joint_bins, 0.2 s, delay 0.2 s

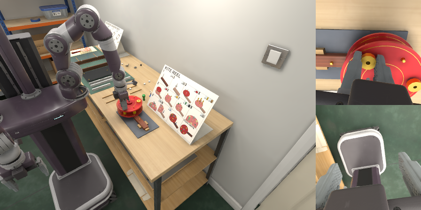R joints -17 18 28 120 0 14 17, 334 -104 100, 0 0 -100, 0 -100 0, 94. L joints 67 1 45 123 -2 11 -165, 150 400 101, 0 1 -100, -99 17 0, 23. Torso joints 718. Base. Camera 896 93 755, -62 46 -64, 60 80 0

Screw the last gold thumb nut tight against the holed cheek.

128 128 128 128 128 128 128 255 128 128 128 128 130 128 126 103 128 128 128 128
